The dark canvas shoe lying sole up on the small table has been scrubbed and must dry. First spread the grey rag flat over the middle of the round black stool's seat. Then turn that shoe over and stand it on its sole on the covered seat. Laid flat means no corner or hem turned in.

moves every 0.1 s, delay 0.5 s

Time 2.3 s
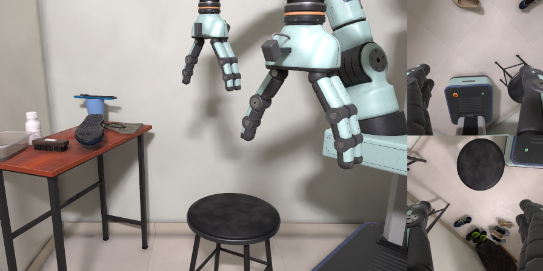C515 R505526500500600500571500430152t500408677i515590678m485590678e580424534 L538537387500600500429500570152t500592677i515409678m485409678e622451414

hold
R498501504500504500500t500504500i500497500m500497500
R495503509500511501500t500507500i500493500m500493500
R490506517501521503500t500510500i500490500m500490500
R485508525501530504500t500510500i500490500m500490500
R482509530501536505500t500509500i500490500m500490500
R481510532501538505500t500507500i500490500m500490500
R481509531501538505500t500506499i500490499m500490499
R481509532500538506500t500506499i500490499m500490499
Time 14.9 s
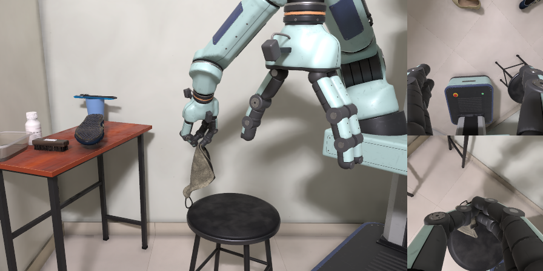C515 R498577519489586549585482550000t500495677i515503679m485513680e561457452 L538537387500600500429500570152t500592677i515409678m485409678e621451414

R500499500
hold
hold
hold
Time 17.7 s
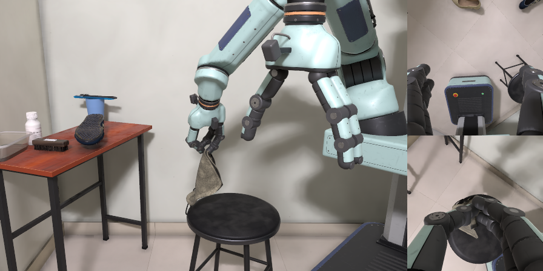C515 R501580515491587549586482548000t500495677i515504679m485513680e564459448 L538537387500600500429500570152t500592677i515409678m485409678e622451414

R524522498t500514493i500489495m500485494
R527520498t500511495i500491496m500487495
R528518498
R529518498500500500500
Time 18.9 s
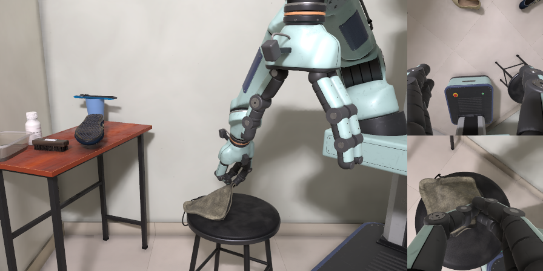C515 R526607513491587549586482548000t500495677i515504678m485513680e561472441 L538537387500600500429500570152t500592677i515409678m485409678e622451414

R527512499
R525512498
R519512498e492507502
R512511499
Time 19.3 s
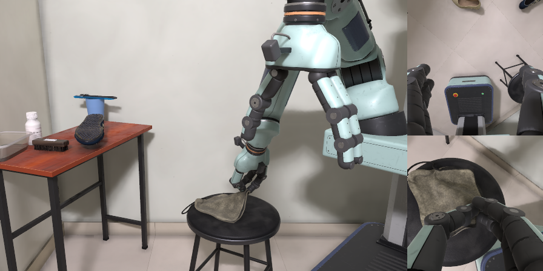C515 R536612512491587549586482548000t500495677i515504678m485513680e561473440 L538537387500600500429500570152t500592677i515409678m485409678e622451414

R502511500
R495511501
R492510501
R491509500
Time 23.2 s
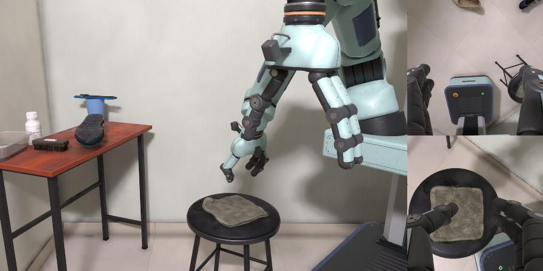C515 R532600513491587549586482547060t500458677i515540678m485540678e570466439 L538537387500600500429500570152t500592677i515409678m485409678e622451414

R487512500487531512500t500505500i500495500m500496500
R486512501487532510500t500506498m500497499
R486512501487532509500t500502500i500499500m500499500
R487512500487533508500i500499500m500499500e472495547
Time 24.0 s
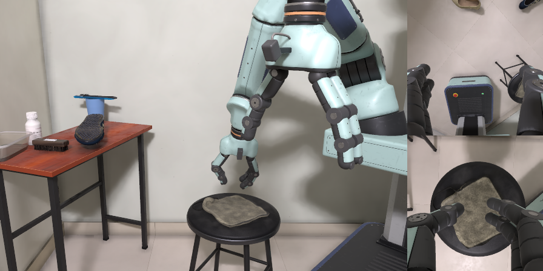C515 R525607512495595531599509488035t500471676i515529678m485529678e548459465 L538537387500600500429500570152t500592677i515409678m485409678e622451414

R490514501490526502500e484512517
R492515501493519502500e486512517
R495516500496511501500e488513512
R498517500498505500500
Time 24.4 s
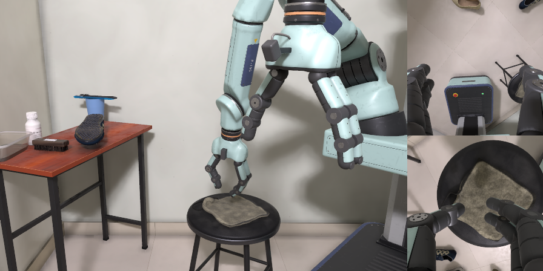C515 R520612512497598518584512448036t500470677i515529678m485529678e541459477 L538537387500600500429500570152t500592677i515409678m485409678e622451414

R499516500
R500513500
R500508500
hold
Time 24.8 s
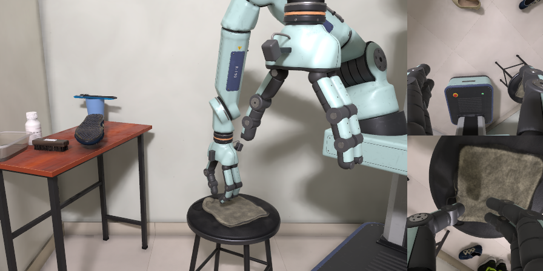C515 R515619512498600505557505418036t500470677i515528678m485529678e533466485 L538537387500600500429500570152t500592677i515409678m485409678e622451414

hold
Ri500501501
hold
Rt500482501
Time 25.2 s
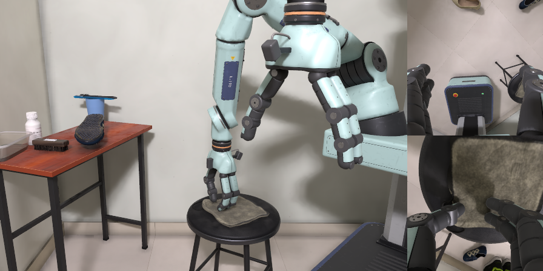C515 R515625512498600504555504416035t500470677i515528678m485528678e530471485 L538537387500600500429500570152t500592677i515409678m485409678e622451414

Rt500478502
Rt500479502
R500501500t500481499
Rt500485498
hold
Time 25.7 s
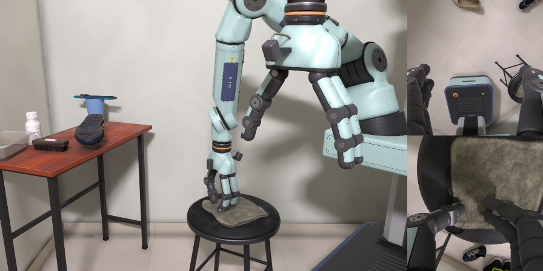C515 R515625512498600503555504416035t500470677i515528678m485528678e530471485 L538537387500600500429500570152t500592677i515409678m485409678e622451414

hold
hold
hold
hold
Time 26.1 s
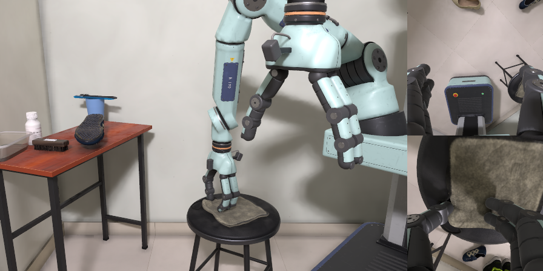C515 R515625512498600503555504416059t500446679i515527678m485528678e530471485 L538537387500600500429500570152t500592677i515409678m485409678e622451414

R500496500
R500490500
R500479500
R500469500
R500464500
R500466500e523478480
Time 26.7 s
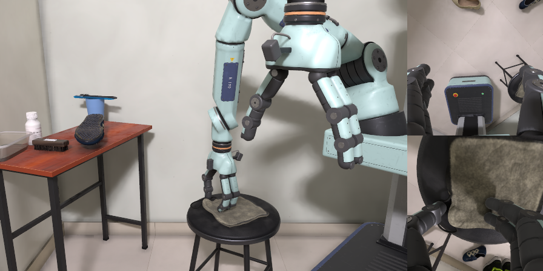C515 R515625512498600503555504416069t500436677i515527678m485528678e530471485 L538537387500600500429500570152t500592677i515409678m485409678e622451414

R501474500e519487477
R500483500e513494481
R500492500e506498490
Re502500496
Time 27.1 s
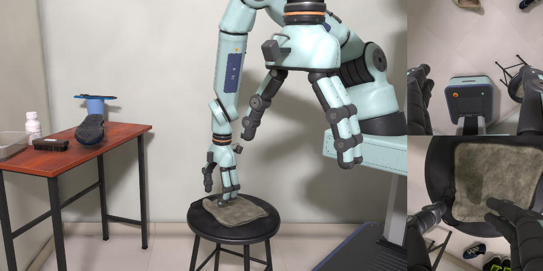C515 R515617512498600503555504417070t500436677i515529678m485528678e534464486 L538537387500600500429500570152t500592677i515409678m485409678e622451414

hold
hold
hold
R494494502501498501500t500515500i500519500m500519500e504501489
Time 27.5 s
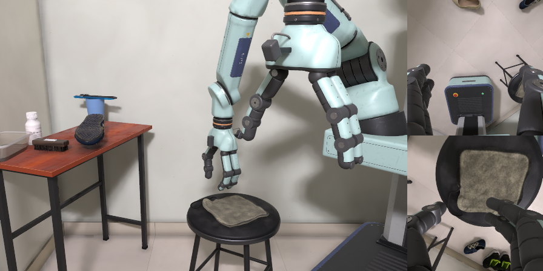C515 R515606512498600503555504417070t500436677i515529678m485528678e542457479 L538537387500600500429500570152t500592677i515409678m485409678e621451414

R487486505503495501500t500512500i500522500m500523500e509502479
R476473508505491502500t500505500i500522500m500523500e515499475
R466463512508487502500t500495500i500516500m500516500e519503467
R460456515509485502500t500490500i500513500m500513500e519513457
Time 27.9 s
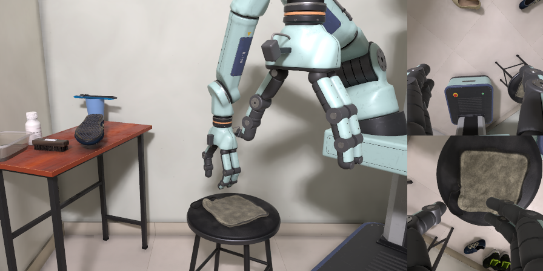C515 R515605512498600504555504417070t500436677i515529678m485528678e542457478 L538537387500600500429500570152t500592677i515409678m485409678e622451414

R456455515510484502500t500489500i500512500m500512500e515524454 L500500500
R453456515511483503500t500489499i500512499m500512499e509523466
R451458515512482502500t500488499i500512499m500512499e503514484
R449461517513481501500t500490500i500510500m500510500e497509496
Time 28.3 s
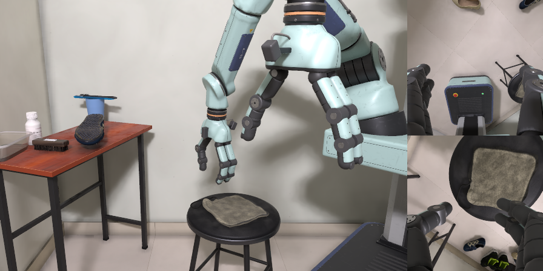C515 R508597515495600508562509422082t500446677i515550679m485551678e546457471 L538537387500600500429500570152t500592677i515409678m485409678e622451414

R447465518514480501500i500507500
R445470518515480500500i500503500
R444473517516480499500
R441478517517479499500
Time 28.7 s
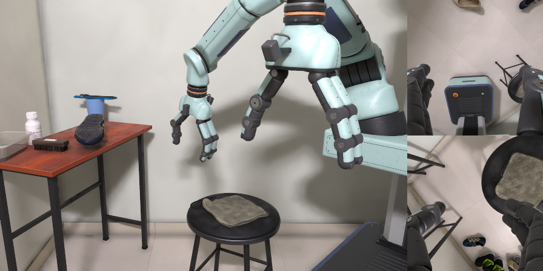C515 R490579521489597520578521441109t500433677i515565678m485565678e552463456 L538537387500600500429500570152t500592677i515409678m485409678e622451414

R440484516518479498500
R438490515519479497500
R437495514520479496500
R438500513520479495500
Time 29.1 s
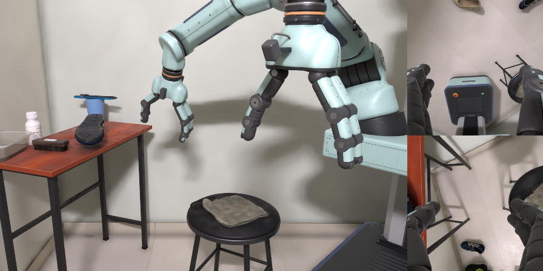C515 R467564529482592535591529470126t500425677i515573678m485574678e548468456 L538537387500600500429500570152t500592677i515409678m485409678e622451414

R441503512520481494500
R447506510518483494500
R454507508516486495500
R459507507515488496500
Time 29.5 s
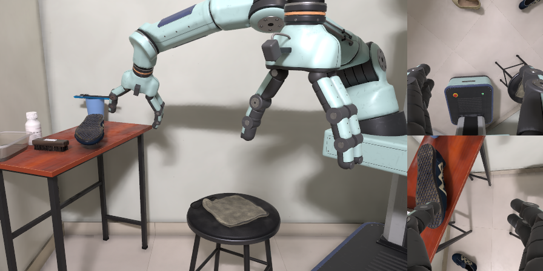C515 R442558536473582551596527506126t500425677i515573678m485574678e539479460 L538537387500600500429500570152t500592677i515409678m485409678e622451414

R466507505512490496500
R474506504509492497500
R486503503505495499500
hold
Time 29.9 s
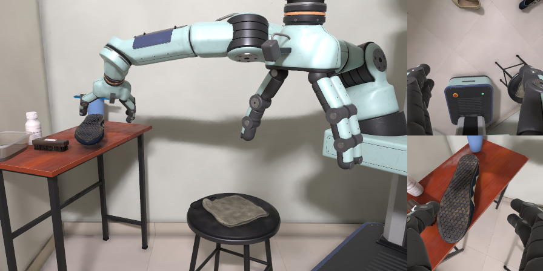C515 R416559541466568565592510538126t500425677i515573678m485574678e525501472 L538537387500600500429500570152t500592677i515409678m485409678e622451414

R499499500
hold
hold
R499501506t500498500i500503500m500502500
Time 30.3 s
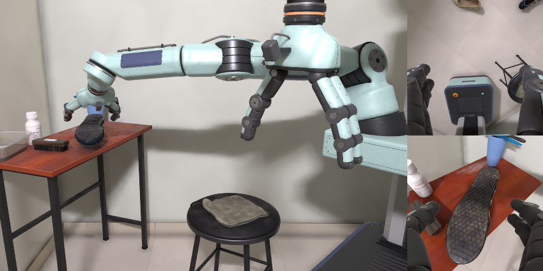C515 R406561543462561570588500548126t500425677i515573678m485574678e520510481 L538537387500600500429500570152t500592677i515409678m485409678e622451414

R499502511500501500500t500494500i500506500m500506500
R499509514500502500500
R498515510500502500500
R499521506
